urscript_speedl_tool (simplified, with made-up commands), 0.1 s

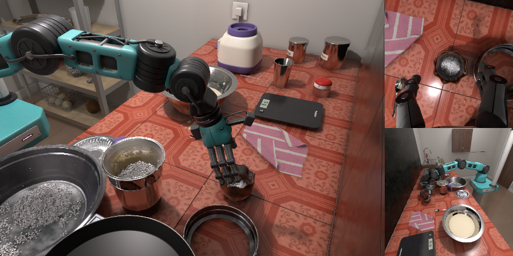R 82 465 492, 40 91 -8, -19 0 -98, 104, tips 0 -60 122, 19 59 123, 0 59 123, -19 59 123. Camera 571, -1 60 80, 100 2 0

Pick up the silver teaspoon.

speedl(in_tool([-0.021, 0.014, 0.115, 0.01, 0.08, 0.04]), a=5)
rq_move(6)
set_thumb([0.000, 0.000, 0.000])
set_index([0.000, 0.000, 0.000])
set_middle([0.000, 0.000, 0.000])
set_ring([0.000, 0.000, 0.000])
